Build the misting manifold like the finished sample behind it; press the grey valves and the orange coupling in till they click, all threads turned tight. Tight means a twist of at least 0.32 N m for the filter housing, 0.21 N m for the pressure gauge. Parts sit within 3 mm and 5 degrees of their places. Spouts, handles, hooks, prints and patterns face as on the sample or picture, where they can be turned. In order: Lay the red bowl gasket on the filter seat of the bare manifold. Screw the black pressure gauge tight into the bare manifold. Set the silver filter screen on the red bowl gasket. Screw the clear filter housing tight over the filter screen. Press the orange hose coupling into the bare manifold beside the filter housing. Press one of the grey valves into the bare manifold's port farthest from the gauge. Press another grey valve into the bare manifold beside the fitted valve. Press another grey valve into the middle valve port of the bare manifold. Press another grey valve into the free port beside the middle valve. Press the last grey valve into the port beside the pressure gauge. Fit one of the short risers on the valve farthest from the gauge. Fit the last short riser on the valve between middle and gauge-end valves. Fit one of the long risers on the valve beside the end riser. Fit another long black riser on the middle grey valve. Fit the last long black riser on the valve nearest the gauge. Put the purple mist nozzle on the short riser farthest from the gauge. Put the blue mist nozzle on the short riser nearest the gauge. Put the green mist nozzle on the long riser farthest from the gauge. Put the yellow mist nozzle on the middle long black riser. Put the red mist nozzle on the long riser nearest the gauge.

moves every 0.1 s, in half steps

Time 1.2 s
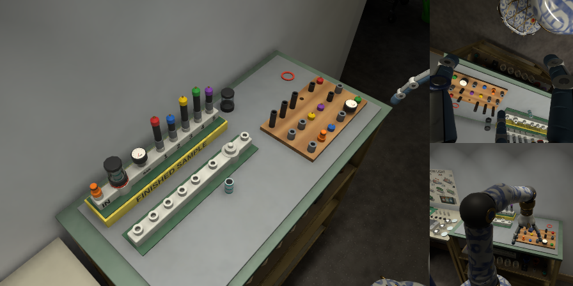C550 R612630381501600500426500433142t500418647i571541647m429541647e654545316

hold
B502502500
B509505500
B517511500
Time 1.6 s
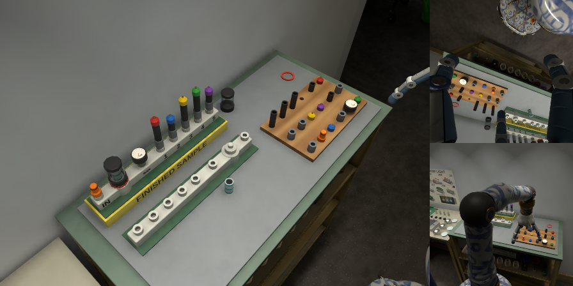C550 R611630382500600500426500433142t500418647i571541647m429541647e653545317

B525516500
B532520500
B538523501
B542526501
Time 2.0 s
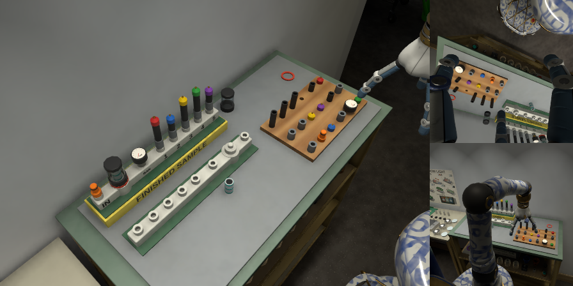C550 R593630387501600500426500433142t500418647i571541647m429541647e638545321

B543527500
B542527500
B539525500
B536523501
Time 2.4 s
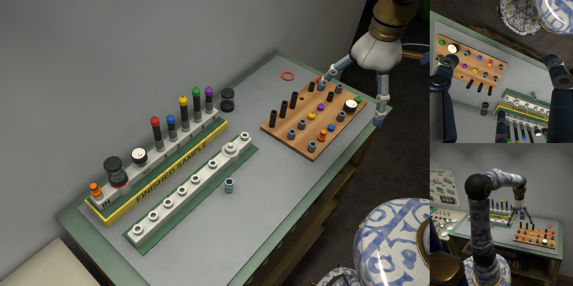C550 R574630392501600500426500433142t500418647i571541647m429541647e617545327

B531520501
B524515500
B516510500
B508505500
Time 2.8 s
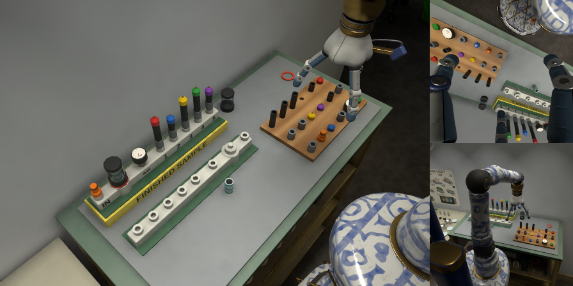C550 R561630396501600500426500433142t500418647i571541647m429541647e604545330

hold
hold
hold
hold
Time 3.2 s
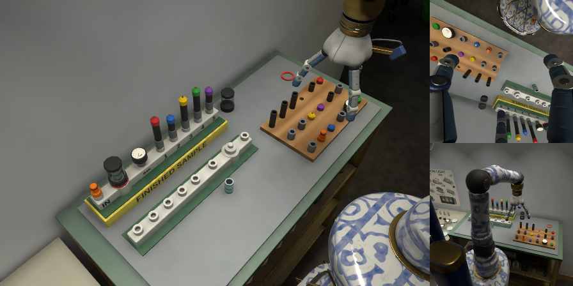C550 R561630396501600500426500433142t500418647i571541647m429541647e604545330

hold
hold
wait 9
R499510518t500504500i496498500m504498500
R498520537502504501500t500510500i492495500m508495500
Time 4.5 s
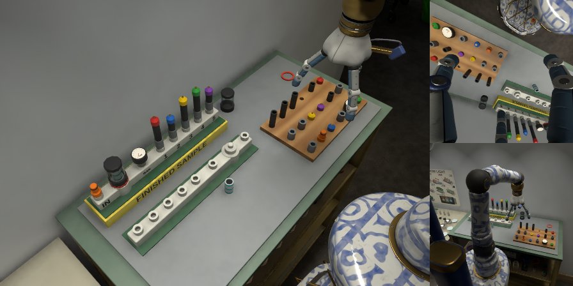C550 R561631397501600500426500432142t500419647i570540647m430540647e603545331

R496532562502508501500t500512500i490494500m510494500
R494540577502512501500t500510500i491495500m509495500
R493546587500512500500t500507500i491495500m509495500
R495548591500514500500t500506500i491495500m509495500
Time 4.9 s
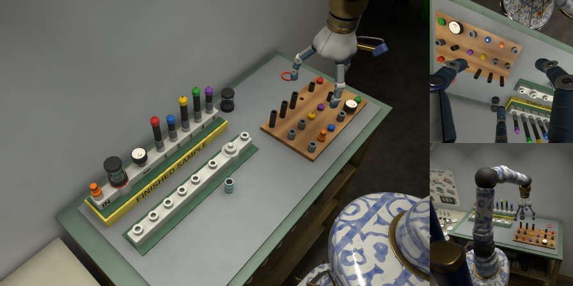C550 R560638410500600500422500438121t500432647i559534647m441534647e592548344

R494548593502514501500t500505500i491495500m509495500
R493548592504514502500t500506500i491495500m509495500
R493548592502514501500t500507500i491495500m509495500
R493550595502514501500t500508500i491495500m509495500
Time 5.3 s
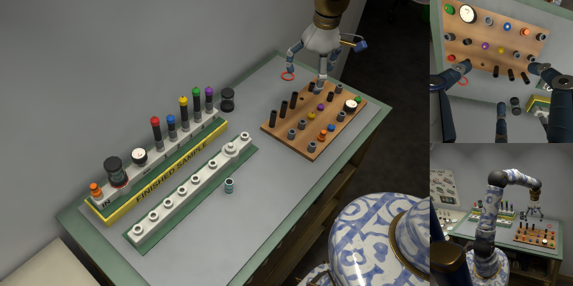C550 R558648430500600499416500446100t500439647i549528647m451528647e581557361

R493550595502514501500t500508500i490494499m510494499
R494548593502514501500t500508499i490494495m510494495
R493548592504514502500t500508500i490494491m510494491
R493550592504514502500t500508500i490494487m510494487
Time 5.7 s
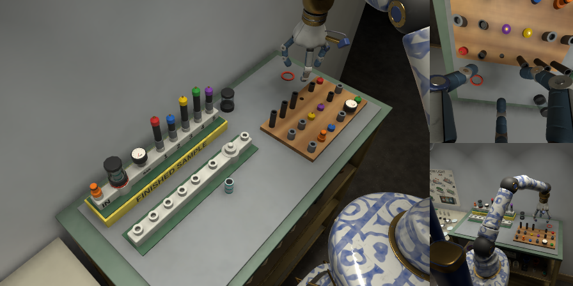C550 R557660452500600499410500456071t500450647i535520643m465520643e575571379

R493552592503514499500t500510495i496498494m504498494
R492554589502514501500t500512490i496498494m504498494
R493556578502514501500t500512488
R496560566502512501500t500510493i496497497m504497497
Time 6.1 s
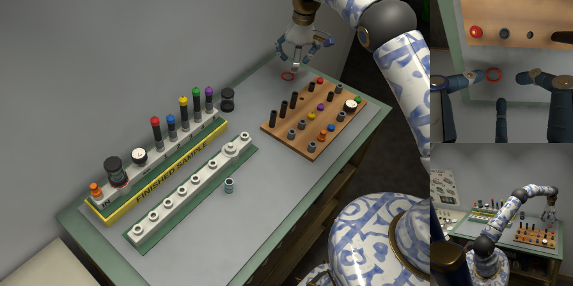C550 R555672471501600499406500466051t500464638i528516633m472516633e574592395

R496556544504508502500t500511499i487492493m513492493
R497544521t500498501i501500500m499500500
R499522506502502501500t500498497i503502501m497502501
hold
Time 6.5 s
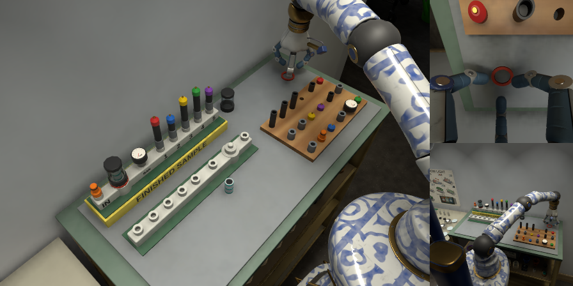C550 R555681477500600500405500469039t500469636i523513631m477513631e575604400

hold
hold
hold
R498514499
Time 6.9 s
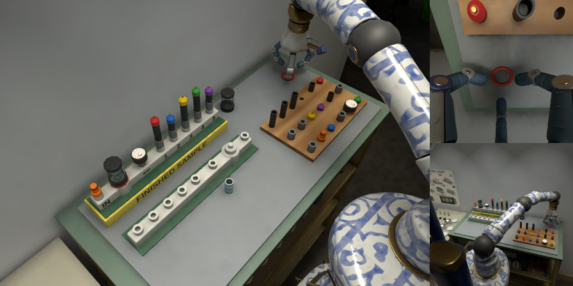C550 R555681477500600500405500469048t500468633i527516632m473516632e575603400

R496528498
R498530499
R500528500
R500522500
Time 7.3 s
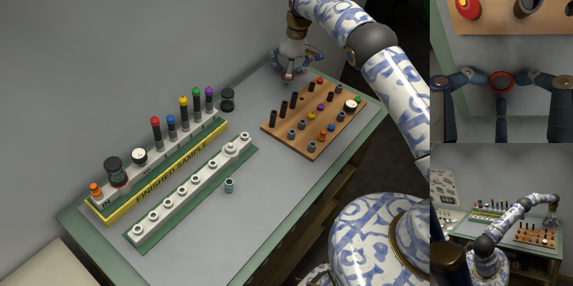C550 R554687477500600500405500469048t500468633i527516632m473516632e574606400

R500514500
R500506500
hold
hold
Rt500505500i496498500m504498500
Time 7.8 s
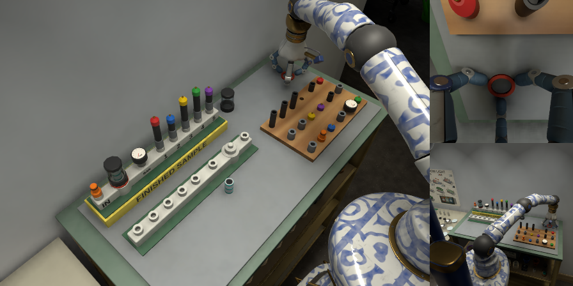C550 R554689477500600500405500469048t500468632i527516632m473516632e574607401

hold
hold
Rt500504500i496498500m504498500
Rt500502500i499499500m501499500
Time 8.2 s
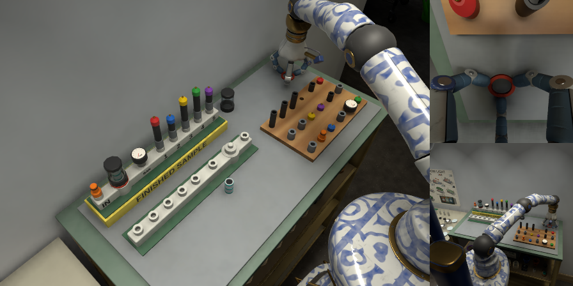C550 R554689477500600500405500469038t500473632i523514632m477514632e574607401

Rt500503499i498499499m502499499
R500498500m502499499
R500490500
R499476497i499499500
R497462494t500501500
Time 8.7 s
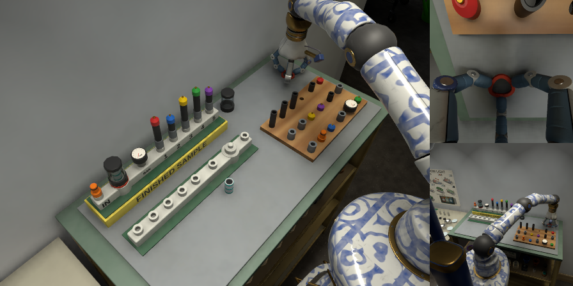C550 R554687477500600500405500469034t500475631i522513631m478513631e574605400

R487456474i499499500m501499500
R470454447t500501500e471426454
R456458423t500501500i498499500m501499500
R446470411m501499500
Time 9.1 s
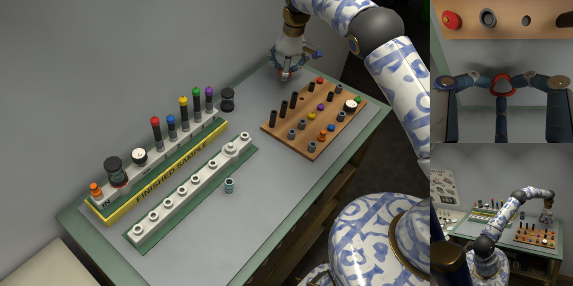C550 R548678466500600500405500469033t500476632i521512631m479512632e569591391

R446478408t500501500
R445482406t500502500m502499500
R446482404
R445482406i499499500
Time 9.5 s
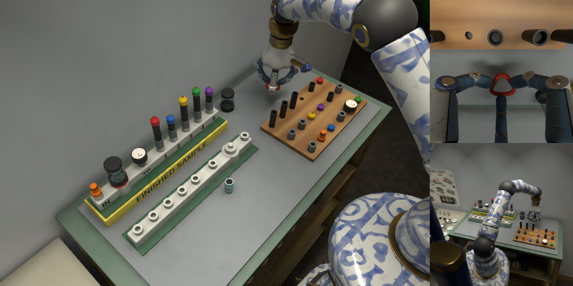C550 R537673446500600501405500469030t500477632i520512632m480511632e564577377

R443482405e478460436
R445482406i499500500
R445482406
R445482406
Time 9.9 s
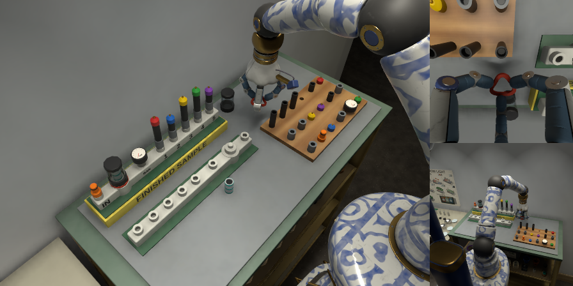C550 R524670425500600501405500469029t500478632i520512632m481511632e561568363

R445484406
R443484405m500500501
R445484406
R449488410
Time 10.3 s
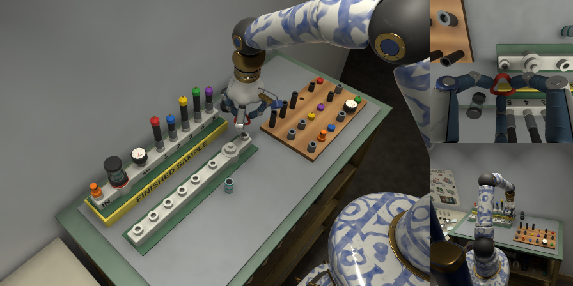C550 R513666404500600501405500469030t500478632i520512632m480511633e560563351

R458500427i500500501e487496461
R471514450
R483516472
hold
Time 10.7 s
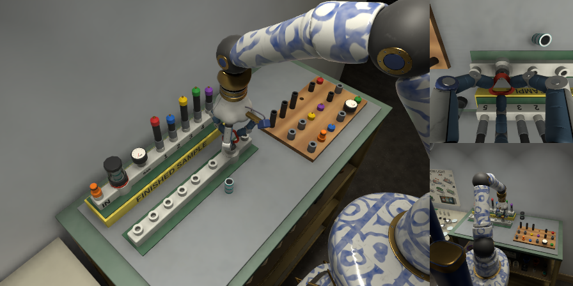C550 R506668392500600501405501469030t500478632i520512633m480511633e557563345

R500502500
hold
hold
hold
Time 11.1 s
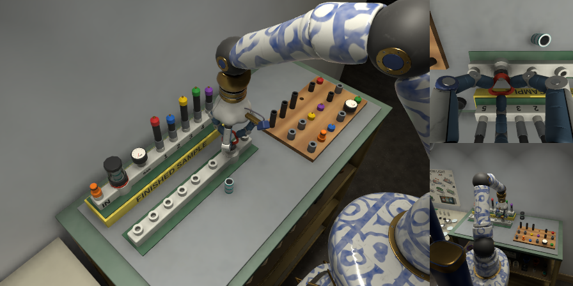C550 R506668392500600500405500469030t500478632i520512633m480511633e557563345

R502508501
R503520499
R501524498
R500524500
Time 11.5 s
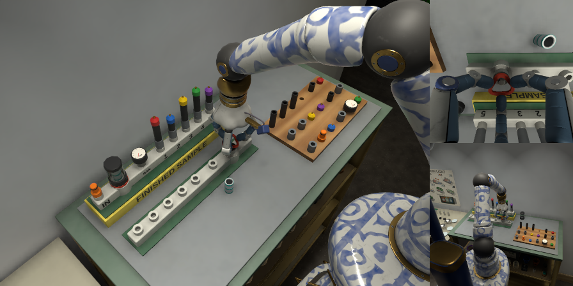C550 R506672392500600500405500469030t500478632i520512633m480511633e556564346

R500524500
R500520500
R500512500
hold
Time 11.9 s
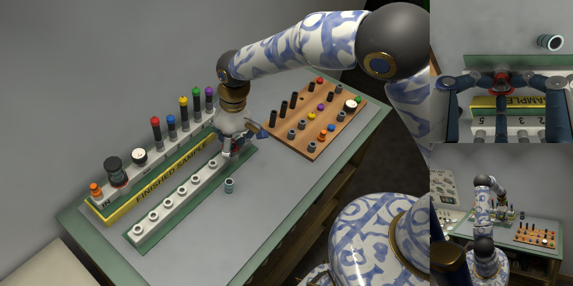C550 R506676392500600500405500469030t500478632i520512633m480511633e554566347

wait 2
R500502500t500500501
Rt500497501i502501500m498501500
R502502501t500494501i504502500m496503500
Rt500494500i505502500m495503500
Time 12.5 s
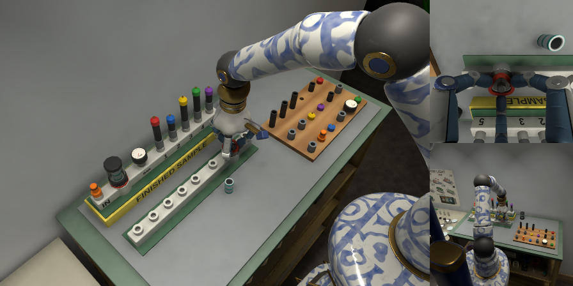C550 R506676392500600500405500469034t500475633i522513633m478512633e554566347

R500502500
R500506500
R500510500
R500510500
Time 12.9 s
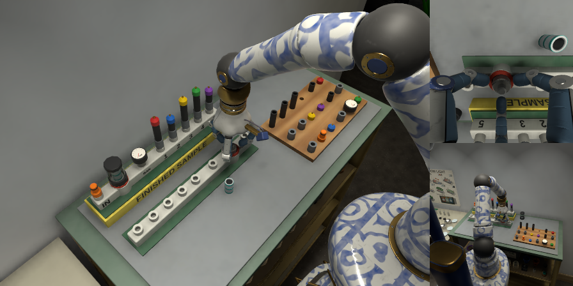C550 R506678392500600500405500469042t500471633i525514633m475514633e554566347

R500508500
R500508500
hold
hold
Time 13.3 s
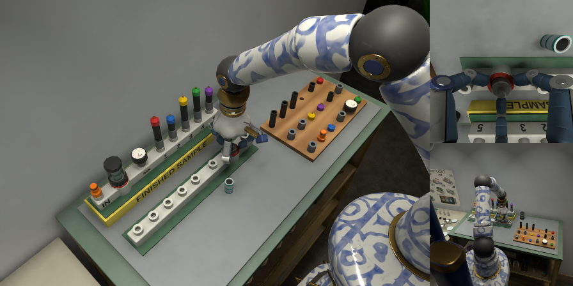C550 R506679392500600500405500469042t500471633i525514633m475515633e553567348

hold
R502482501t500496502i504503502m496502502
R502464501t500493504i506504504m494503504
R504444497t500494504
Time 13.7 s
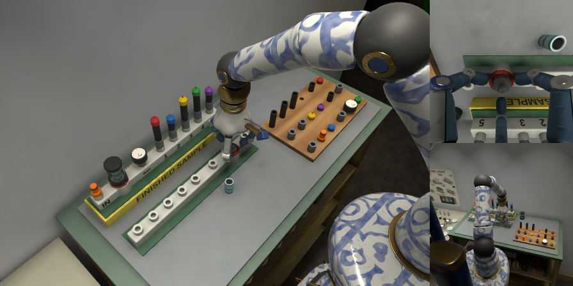C550 R506677392500600500405500469046t500469634i527515634m473515634e555565347

R507432492
R516432484
R525442475
R528456474
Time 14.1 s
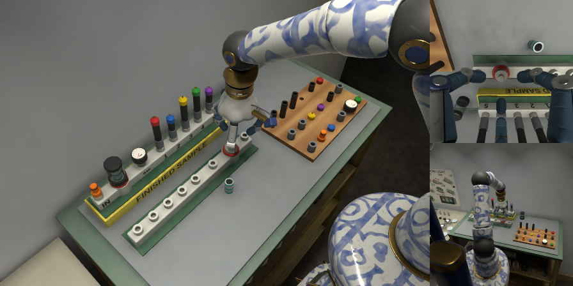C550 R509662389500600501405500469055t500464637i531518637m469517637e563558343

R522472480
R512488491
hold
hold
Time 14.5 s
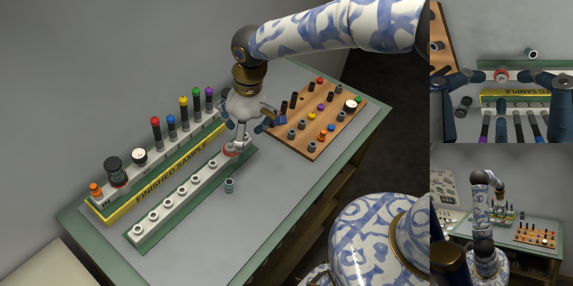C550 R513658386500600500405500469055t500464637i531518637m469517637e567556340

hold
Rt500498502i502501502m498502502
Rt500487507i511506507m489507507
Rt500471511i525514511m475515511
Rt500461507i532518508m468519508
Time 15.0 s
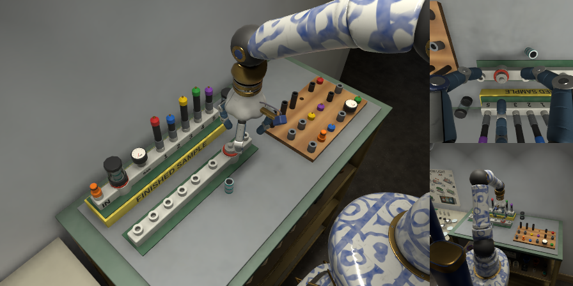C550 R513658386500600500405500469070t500457642i537521642m463521642e567556341

Rt500471503i528516503m471516503
Rt500484500i518510499m482510499
Rt500492499
Rt500495499i503502499
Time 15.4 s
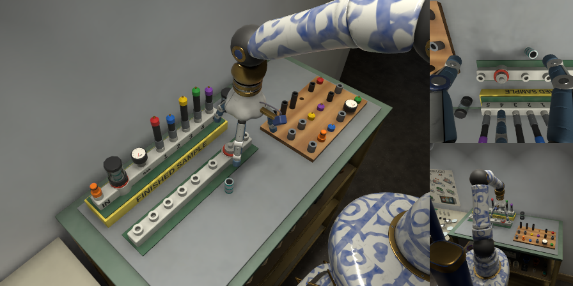C550 R513658386500600500405500469142t500421648i571540647m430541647e567556341

hold
hold
R518500510t500509500i495497500m505497500
R539502521t500513500i490494500m510494500
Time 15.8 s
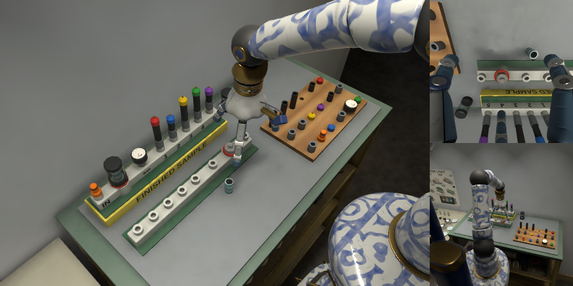C550 R514658387500600500405500469142t500420647i570540647m430540647e568555341

R559504535500496500500i490494500m509495500
R576506544500494500500t500508499i490495499m509495499
R585506549500494500500t500506500i490495500m509495500e528490511
R590506552500496500500t500505500i490494500m509495500
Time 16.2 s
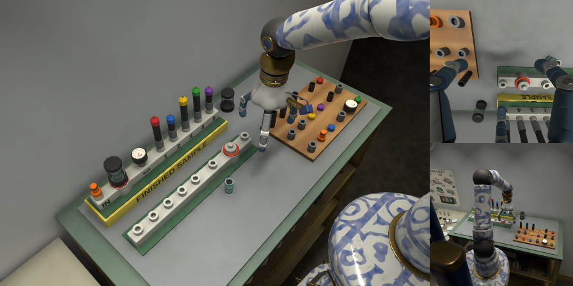C550 R529659396500600500406500466116t500433647i557533647m443533647e574553343

R589506554501496498500t500505500i489494500m510494500
R591506555501494498500t500506500i490494500m509495500
R592508553501494498500t500507500i490494500m509495500
R592508553500494500500t500508500i490494500m510494500
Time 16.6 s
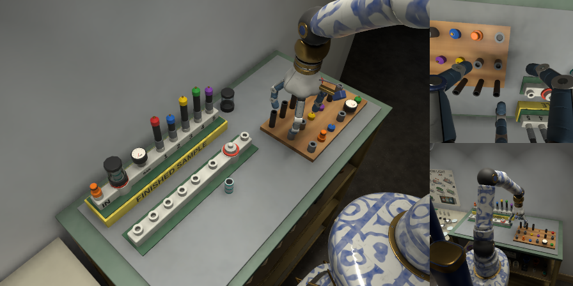C550 R549661408500600500408500462094t500440647i545526647m453527647e579552348

R590506552500494500500t500508500i490494500m510494500
R592506553501494498500t500509500i490494500m510494500
R592506553501494498500t500509500i490494500m510494500
R591508555501494498500t500509500i496497500m510495500
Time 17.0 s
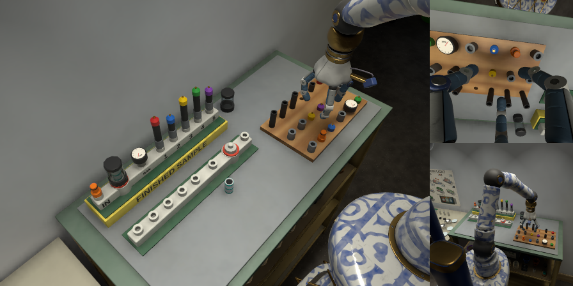C550 R569662419499600500409499458069t500451647i533519647m465520647e584553355

R589508554501494498500t500512500i495497500m505497500e509512537
R588512551501496498500t500512500m504498500e507516541
R581522547501496498500t500503500i495497499m505497499
R573530542501496498500t500512496i482490493m518489493
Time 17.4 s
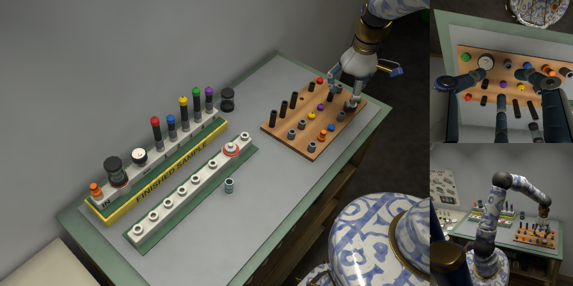C550 R585665429500600499411499455053t500463647i529516647m471517647e586557364

R546536528503496499500t500504500i500501500m500500499
R521536512t500511498i491495497m508495497
R505522503t500498502i509505503m491505503
hold
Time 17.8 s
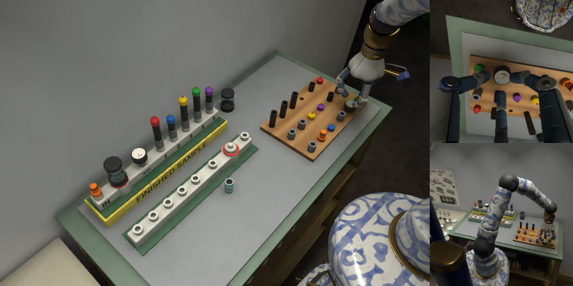C550 R594672435500600500412500452035t500471645i521512644m479512644e587560370

Rt500496501
hold
R500502500
R499514497
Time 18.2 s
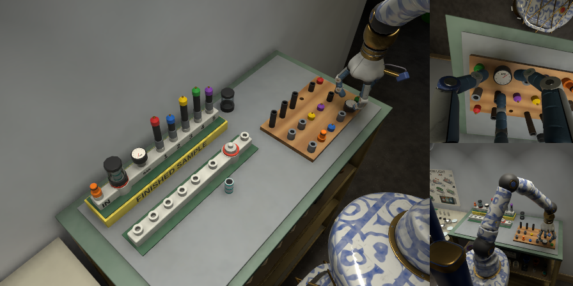C550 R594673435500600500412500453048t500468647i528516646m472516646e587560370

R497526496
R498530499
R500526500
R500516500
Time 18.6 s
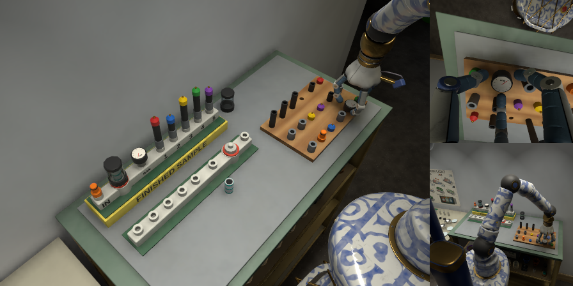C550 R594679434500600500412500453049t500468646i528516646m472516646e587562373

hold
hold
hold
Rt500505500i496498500m504498500
hold
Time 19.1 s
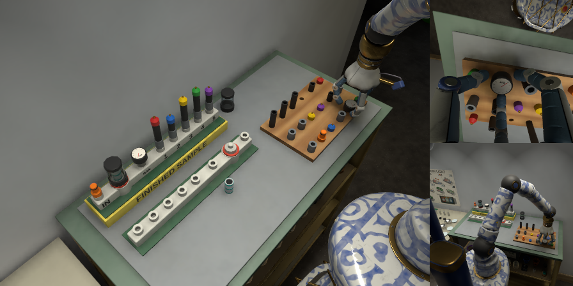C550 R593679434500600500412500453045t500470646i527515646m473515646e587562374

Ri496498500m504498500
Rt500505500i496498500m504498500
Ri496498500m504498500
Rt500505500i496498500m504498500
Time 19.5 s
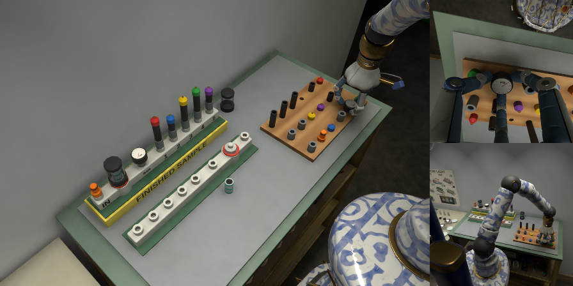C550 R593679434500600500412500453035t500475647i522513647m478513647e587562374

Rt500500501i496498500m504497500
Rt500508497i490494496m510494496
Rt500517492i480488489m521488489
Rt500524487i472484481m528484481
R501492498t500523488i473484482
